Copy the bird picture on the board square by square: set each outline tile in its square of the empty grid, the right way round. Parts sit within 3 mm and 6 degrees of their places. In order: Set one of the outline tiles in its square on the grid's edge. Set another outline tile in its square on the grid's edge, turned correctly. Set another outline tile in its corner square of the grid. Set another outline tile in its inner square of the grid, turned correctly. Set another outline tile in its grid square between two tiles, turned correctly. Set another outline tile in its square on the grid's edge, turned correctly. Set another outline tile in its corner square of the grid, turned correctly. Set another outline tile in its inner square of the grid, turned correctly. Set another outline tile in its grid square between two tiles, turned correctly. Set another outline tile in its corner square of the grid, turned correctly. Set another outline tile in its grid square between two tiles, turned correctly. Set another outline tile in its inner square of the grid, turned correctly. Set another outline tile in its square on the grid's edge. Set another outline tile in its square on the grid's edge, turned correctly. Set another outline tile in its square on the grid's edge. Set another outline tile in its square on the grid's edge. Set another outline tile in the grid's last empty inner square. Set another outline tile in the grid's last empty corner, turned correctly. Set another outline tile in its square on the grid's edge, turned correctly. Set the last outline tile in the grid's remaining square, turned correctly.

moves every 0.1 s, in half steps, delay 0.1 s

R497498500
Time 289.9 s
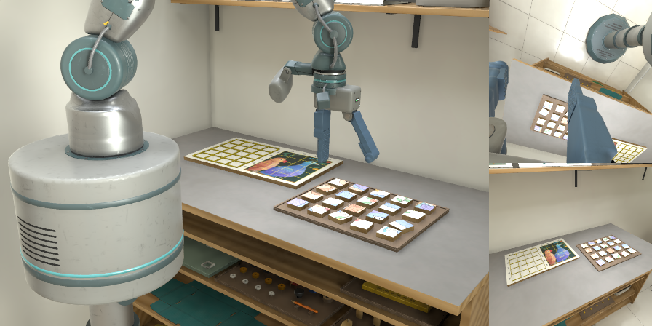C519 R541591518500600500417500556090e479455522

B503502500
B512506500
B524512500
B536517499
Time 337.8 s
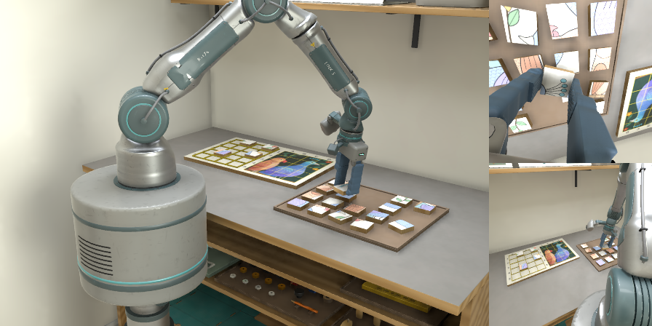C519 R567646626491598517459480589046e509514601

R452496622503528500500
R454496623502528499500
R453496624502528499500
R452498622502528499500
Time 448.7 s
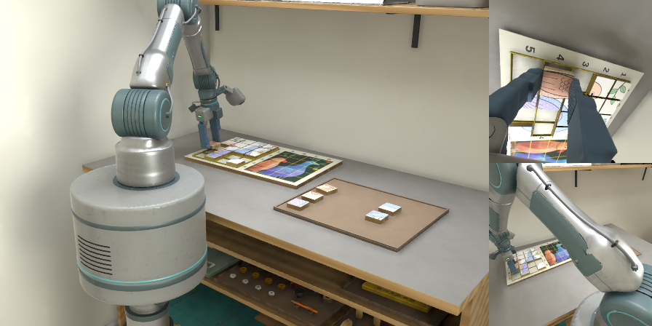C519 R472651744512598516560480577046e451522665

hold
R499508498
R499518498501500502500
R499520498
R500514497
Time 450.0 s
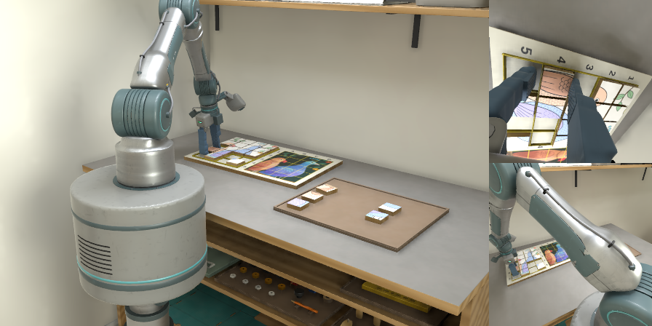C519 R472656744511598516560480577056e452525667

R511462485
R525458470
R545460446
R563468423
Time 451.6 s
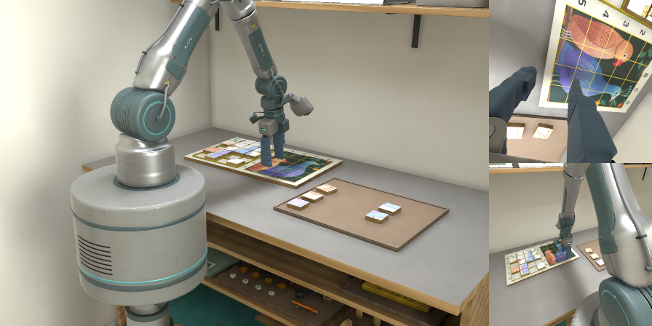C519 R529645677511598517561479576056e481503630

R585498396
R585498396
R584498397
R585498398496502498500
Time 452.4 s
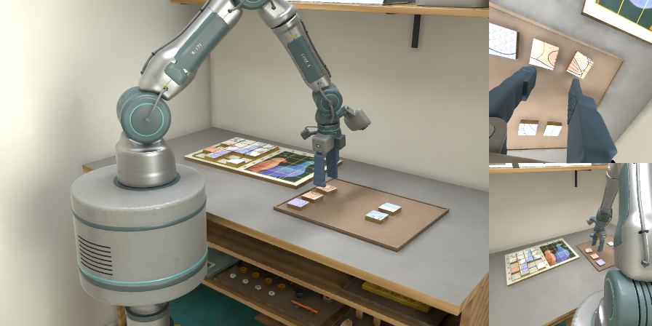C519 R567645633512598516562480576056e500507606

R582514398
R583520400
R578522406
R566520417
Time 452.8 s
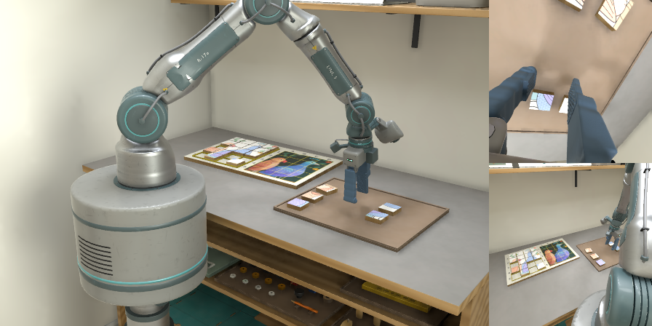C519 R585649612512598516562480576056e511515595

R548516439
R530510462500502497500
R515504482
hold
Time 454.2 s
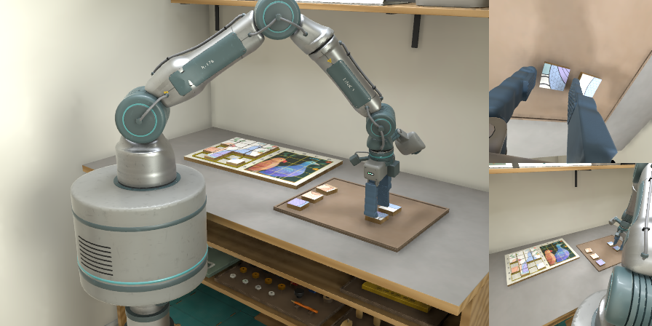C519 R595652600513598516562479576056e518523587

R498520501
R497516500
R496510498
R495506496500500500486
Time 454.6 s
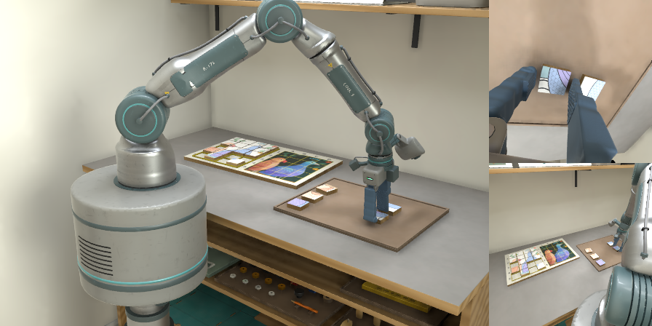C519 R595657600513598516563479575056e519525588

hold
R496498498
hold
R497494500500500500493
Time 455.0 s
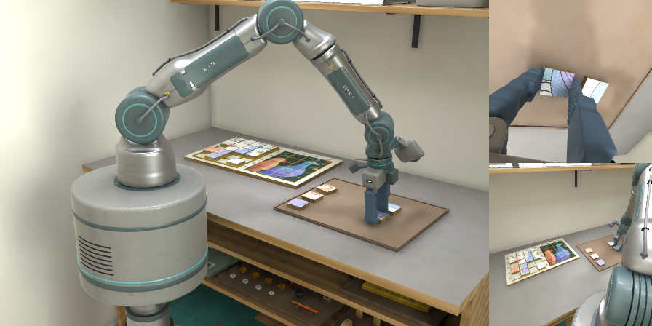C519 R594658600513598516563480575046e520526587

R497484500
R496472501
R486462512
R471458528
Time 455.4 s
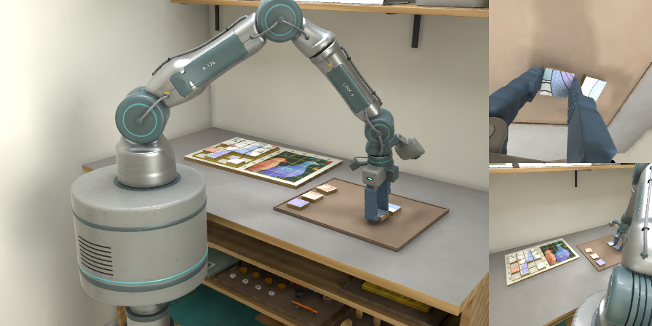C519 R594655600513598516563480575046e519524587

R451460552
R433468572
R419478586
R412486594501498502500
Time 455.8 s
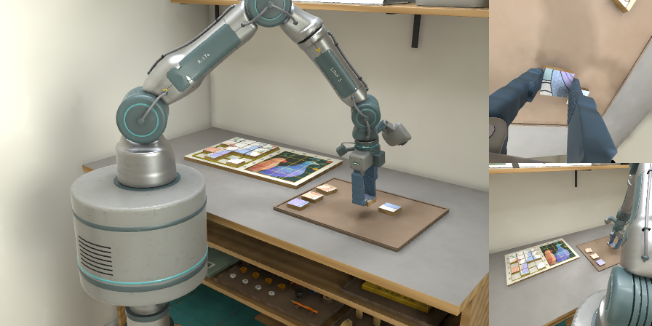C519 R585648610514598515563479575046e511515593

R408492599
R408496599
R407498597
R407498597501498502500
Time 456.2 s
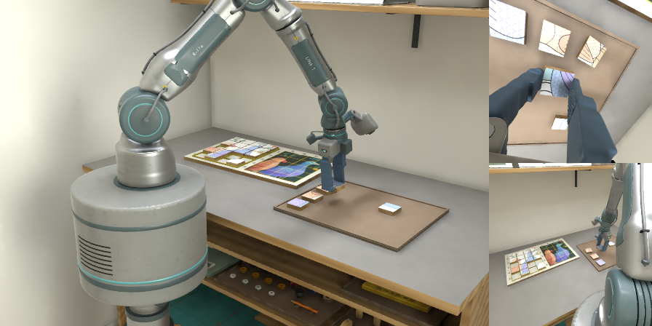C519 R566646631513598515563480575046e501507604

R408496599
R408496599
R408496599501498502500
R408498599
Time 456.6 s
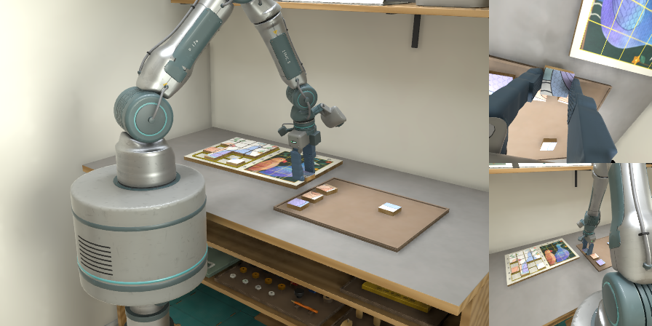C519 R546646652513598515563480575046e492504616

R408498599
R408498599
R408496599501498502500
R408498599
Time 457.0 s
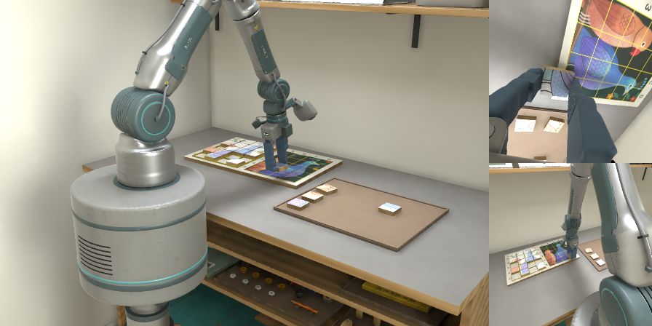C519 R527646672513598515562480576046e481503628

R408500599503498500500
R407504600
R408508602501498502500
R410512598
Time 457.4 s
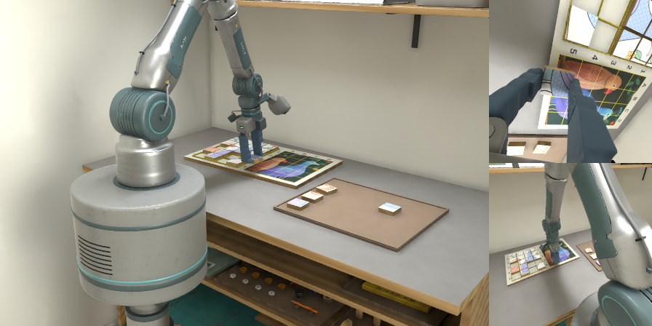C519 R507647693513598516561480576046e471504639

R417512590
R426512579503498500500
R445510558
R466506539
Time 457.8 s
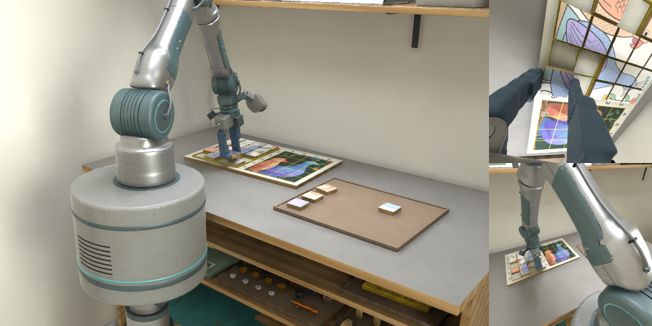C519 R489650713512598515561480577046e461509651

R485500518
R495498503
hold
hold
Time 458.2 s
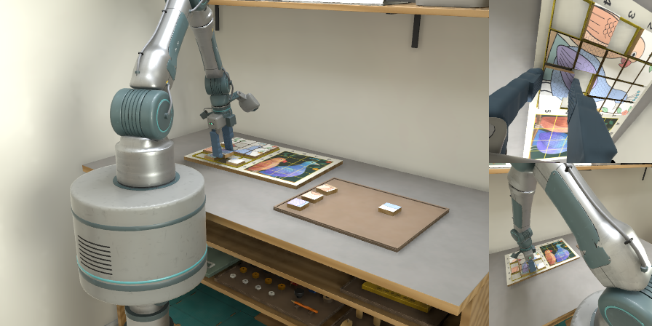C519 R484651718512598516560480577046e459511653

hold
hold
R503498498
R505498497
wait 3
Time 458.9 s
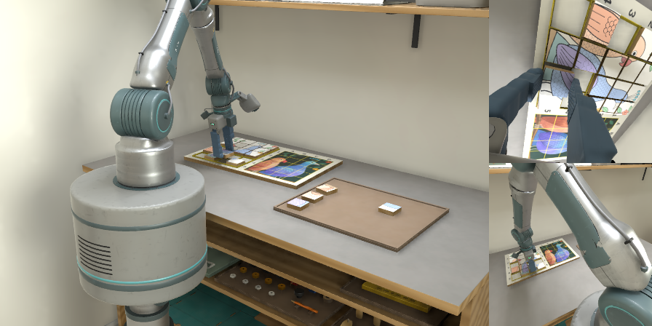C519 R485651718512598516560480577046e459511654

R499508496
R498518497
R498520497
R499514498
R500510497
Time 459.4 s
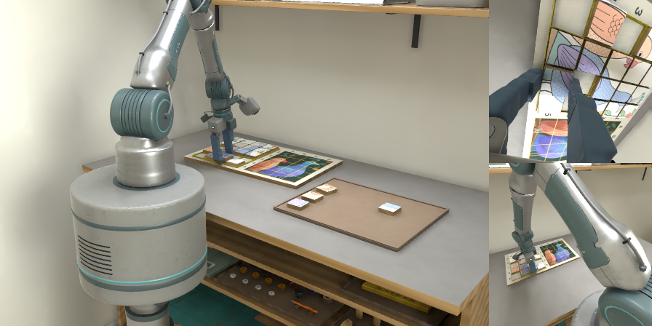C519 R485654718512598516560480577046e459513655

R500506497500500500510
R500502497
hold
hold
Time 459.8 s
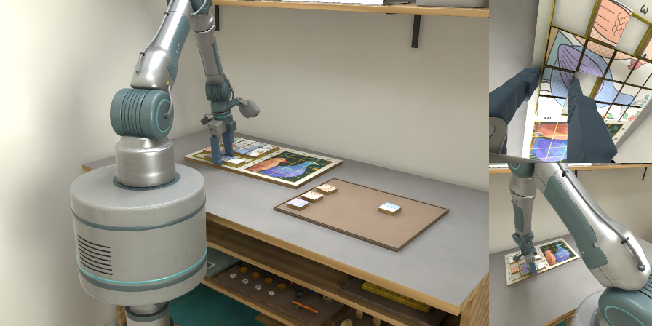C519 R485656718512598516560480577056e460514656

R499496498
R499484498
R501472494
R507462483500494500500
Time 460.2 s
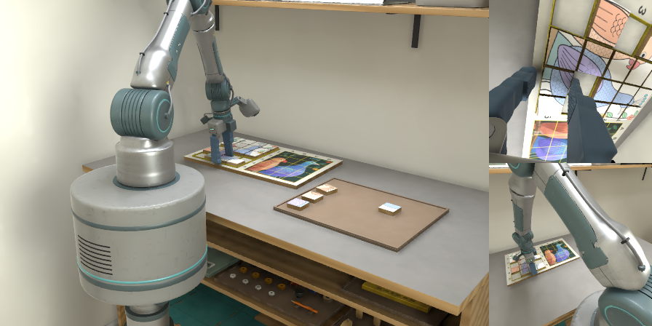C519 R484654718512598516560480577056e460514656

R515458470500486500500
R528462446500474500500
R539470424500464500500
R548478405500456500500
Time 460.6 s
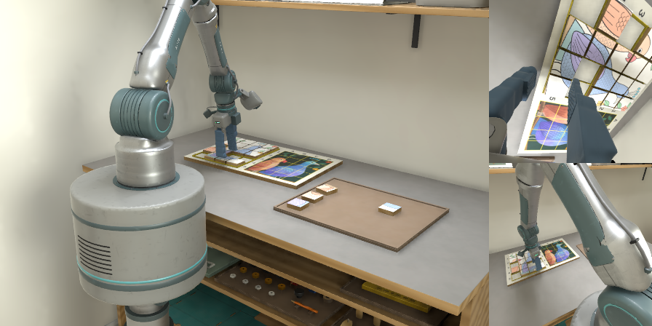C519 R489647709510598518549480585056e461507648

R552486397500452500500
R553492392500450500500
R553496392499448498500
R552500390499448498500
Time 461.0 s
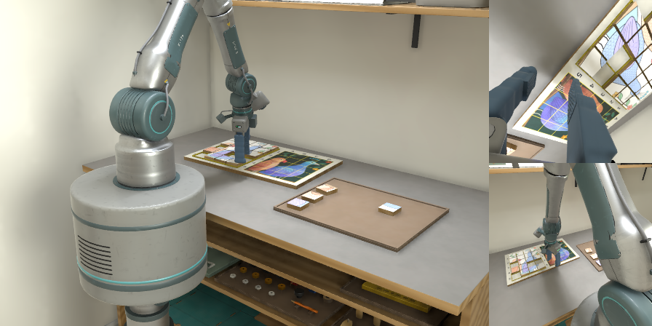C519 R500645688503598521517479596056e469501635

R551500388497450500500
R551500388498450501500
R551500388500448500500
R551504385499448498500
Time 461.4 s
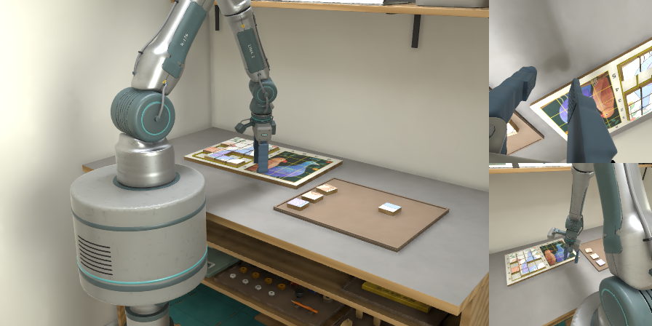C519 R512645664495598521481479596056e478498623

R551508385497448500500
R551516385497448500500
R551522385497450500500
R548524391497454500500
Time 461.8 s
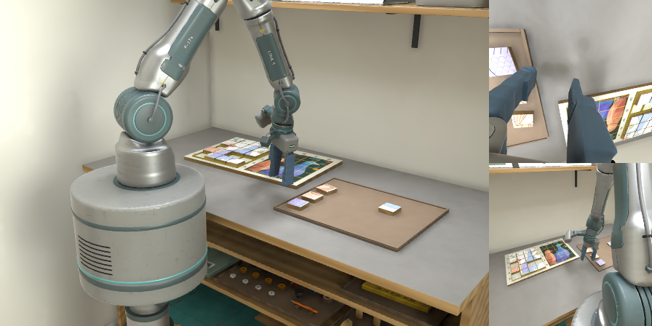C519 R523647640488598518446478582056e489500611

R542522404497458500500
R531518429496468498500
R519512455496478498500
R509504479
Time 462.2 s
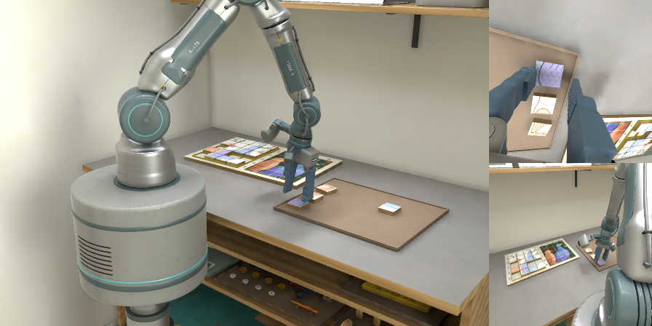C519 R532652622484598514427478565056e498504602

hold
hold
R497498500
hold
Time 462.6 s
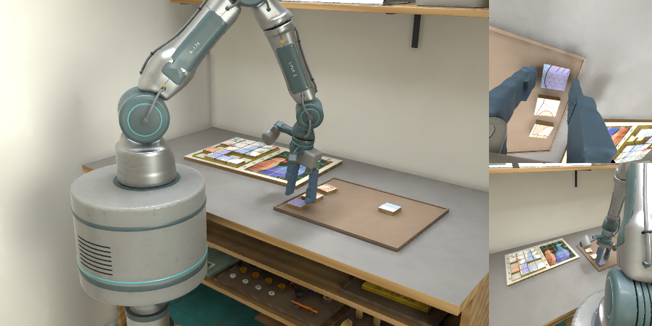C519 R533652621484598513425479563056e500505601

hold
R496498501
R494498502
hold
hold
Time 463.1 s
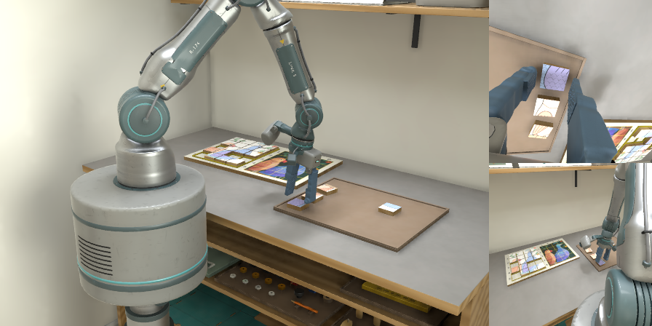C519 R532652621484598513425479563056e499505601

hold
R497510500500498500500
R497522500
R500522500
R500516500
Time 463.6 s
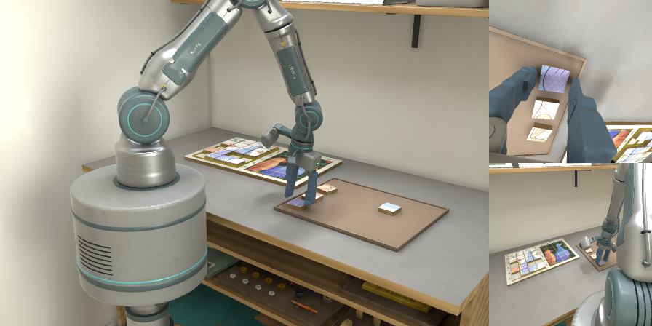C519 R532655621483598512425479562056e501507602

R499510498
R500506497500500500486
hold
hold
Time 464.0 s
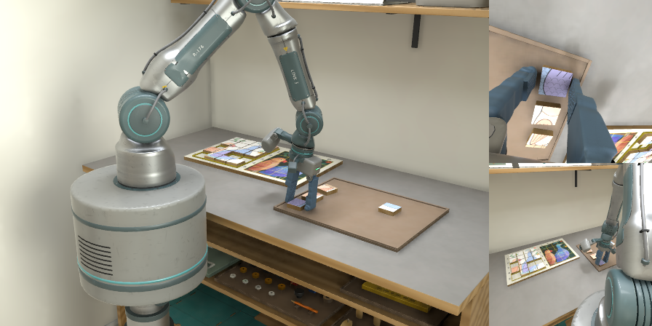C519 R533658621483598512425479562053e504509602

R497498500
R497496500
R497484500502500499493
R497472502502500499504
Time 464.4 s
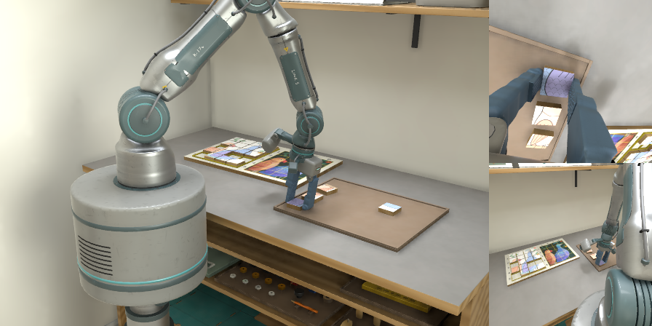C519 R533658621483598512425479562046e504509602

R490462514500500500500
R481458533
R471462562
R458470586
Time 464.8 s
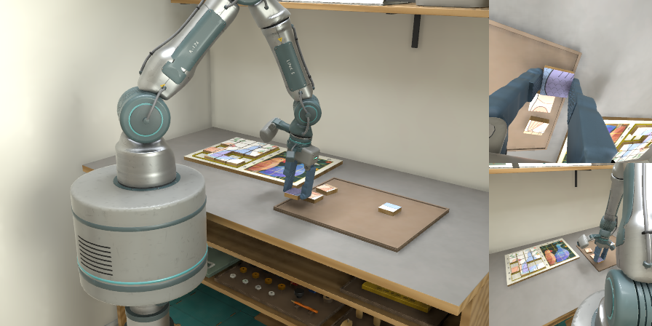C519 R530650626484598513425479562046e498504603

R450480606
R445486617503498500500
R443492621
R443496621
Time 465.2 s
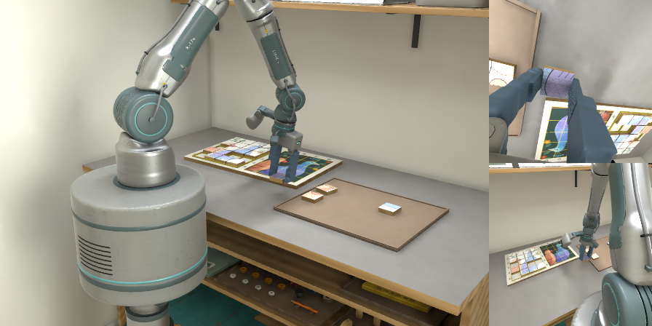C519 R520646649484598512424480562046e490502614

R443498621
R444498622
R444496622
R443498621503498500500
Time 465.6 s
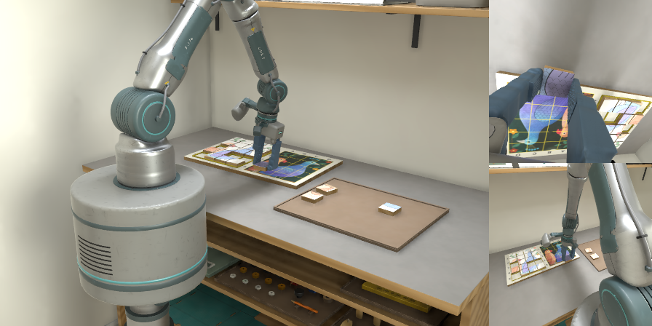C519 R508646674484598512424480562046e482503628

R443500621
R443504621
R444508622
R445510620
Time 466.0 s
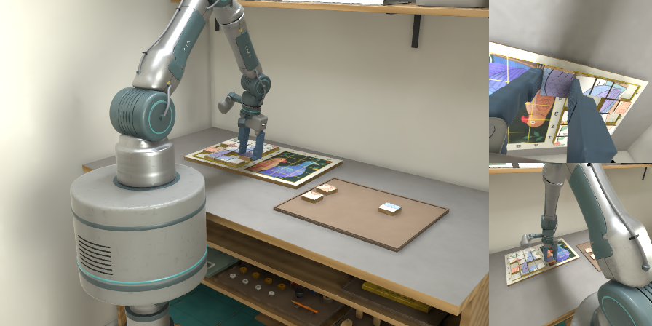C519 R496647700483598512423480561046e475508642

R449512612
R456512597503498500500
R467510572
R479506547
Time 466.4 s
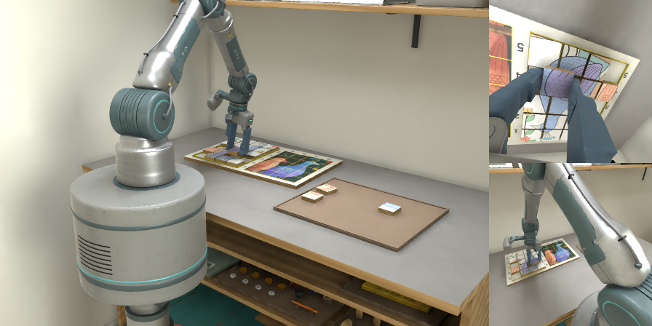C519 R485650723483598511423480560046e469517655

R491500521
hold
hold
hold
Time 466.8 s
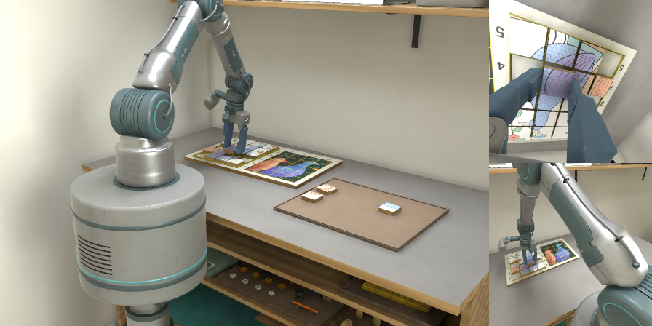C519 R483651727483598512423479560046e468519658

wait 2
R502498496
R503498498
hold
R500498497
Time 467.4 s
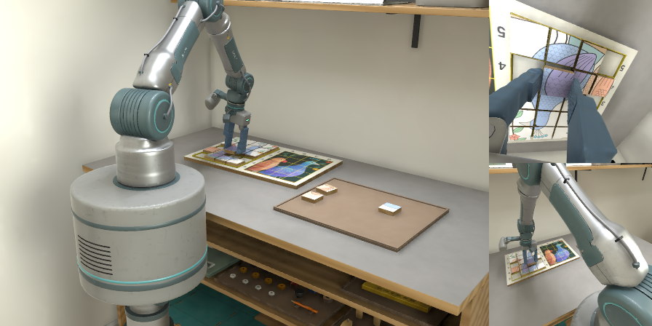C519 R484651727483598512423479560046e468519658

hold
hold
R499506498500500503500
R499514498502500506500
R500516500505500507500
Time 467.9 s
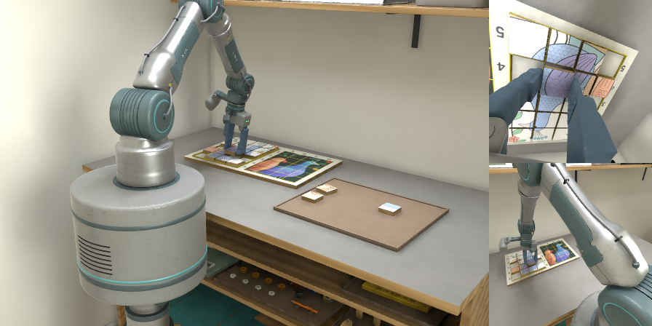C519 R484652727482598512423478560046e468520658

R502510499503500505500
R500508497502500503500
R500506497501500502510
hold
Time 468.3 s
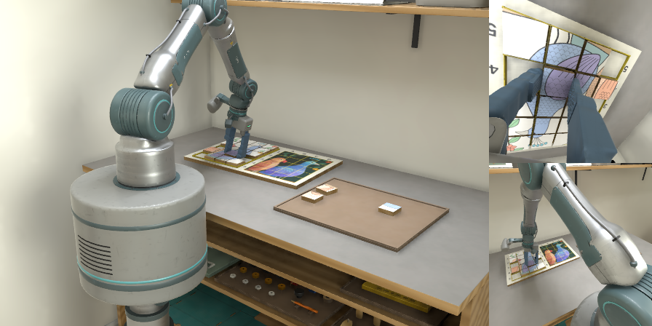C519 R484655727478597514424474560046e470522659

R499500498
hold
R500496497
R500484497
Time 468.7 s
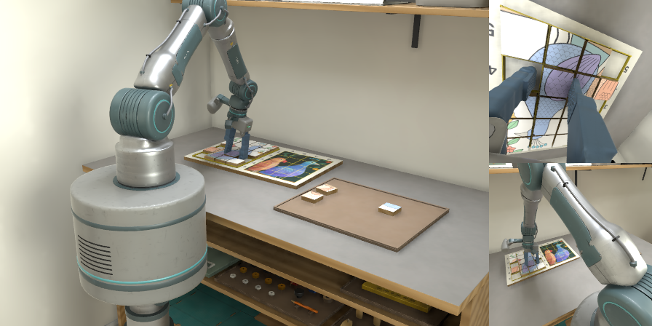C519 R484656727478597514424474560056e471523659

R501472494
R508462484500494500500
R521458471500488500500
R542462448500478500500
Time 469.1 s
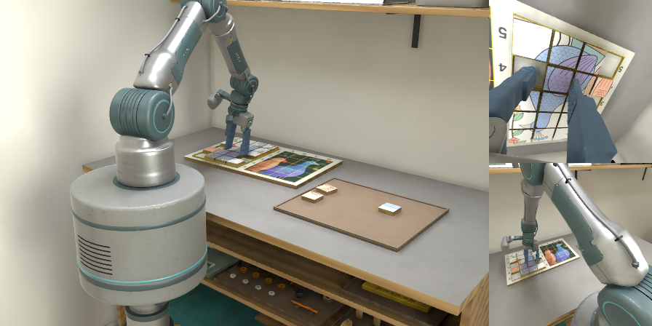C519 R485650725478597514422474557056e470520657

R557470428499470498500
R568478413499462498500
R574486404499458498500
R579494400499458498500
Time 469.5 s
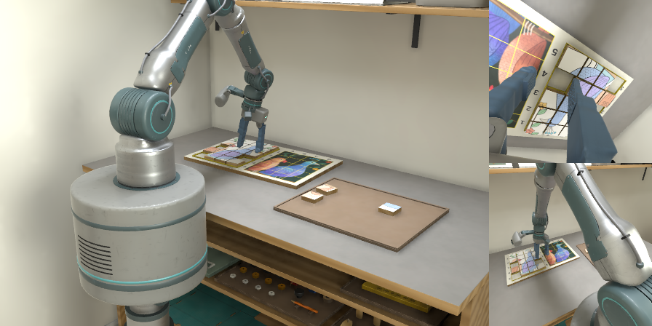C519 R498644710476597509411475537056e476514649

R581498399499458498500
R581498399499458498500
R581498399498456497500
R581500399498456497500
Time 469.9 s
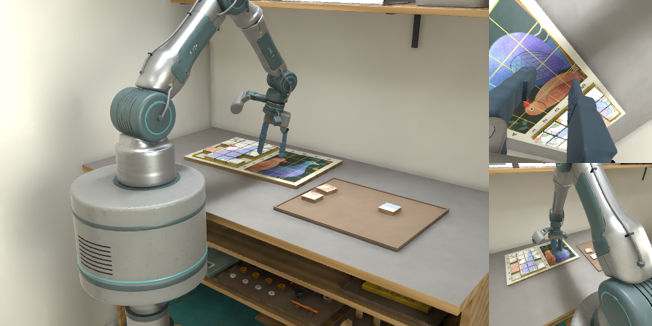C519 R515644689475597502403475508056e485513640

R580500402498458497500
R582504401499458498500
R585508401500456497500
R585516401499456496500
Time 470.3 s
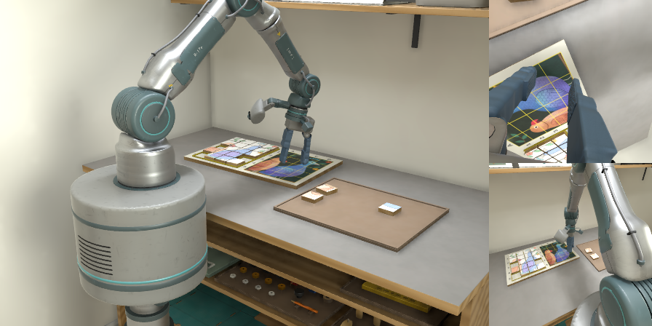C519 R533645668477597495406476476056e494514632

R583522402498458497500
R578526409498460497500
R570524419500464497500
R552518441500474497500
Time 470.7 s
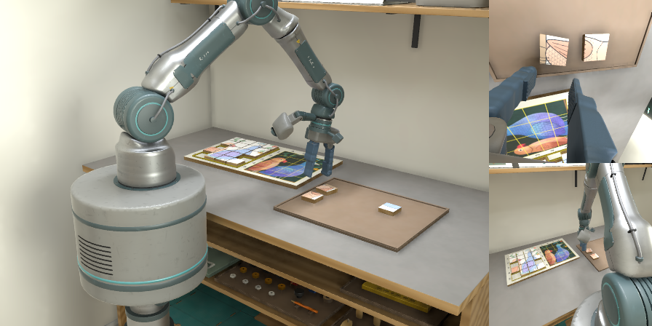C519 R551650648480597489417478449056e504518624

R532512463498484497500
R515506482498492497500
hold
hold
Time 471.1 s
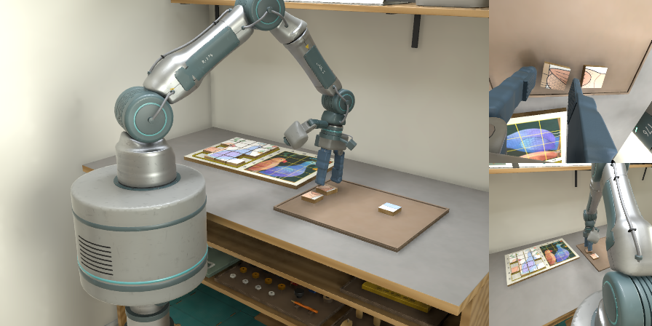C519 R557652641483598487423479440056e508521620

hold
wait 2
R496498501
R494498502
hold
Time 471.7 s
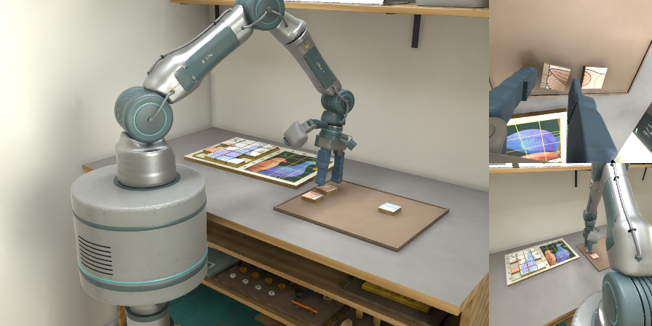C519 R557652641483598487423479440056e508521620

hold
hold
R499506498
R498516497
R498520497
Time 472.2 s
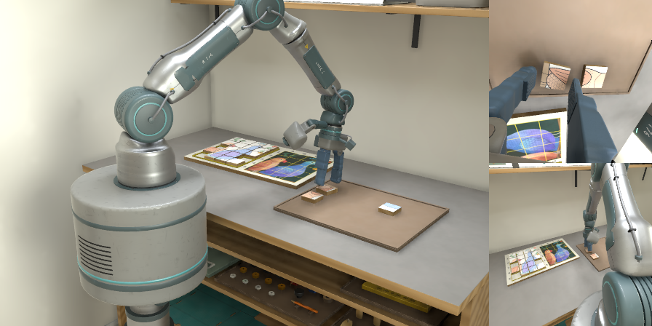C519 R557653641483598487423479440056e509521620

R499516498
R501510502
R501506502500500500486
R498502501
